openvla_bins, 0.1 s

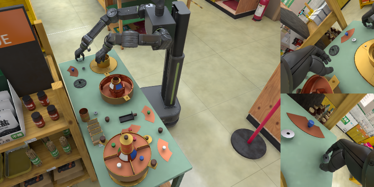R -519 -291 1825, -1 67 74, -96 21 -21, 21, tips 13 16 105, 13 62 106, 5 37 62, -8 34 56, -18 33 50. L -290 -239 1569, -1 68 73, 93 -27 26, 16, tips 13 -25 105, 20 -54 105, 5 -53 105, -9 -34 56, -18 -33 50. Base. Camera 1170, 1 -68 -74

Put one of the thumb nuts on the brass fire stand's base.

128 128 128 128 128 128 68 128 128 128 128 128 128 128 128 128 128 128 128 128 128 128 128 128 128 128 128 128 51 128 128 128 128 128 128 128 128 128 128 128 128 128 128 128 128 128 128
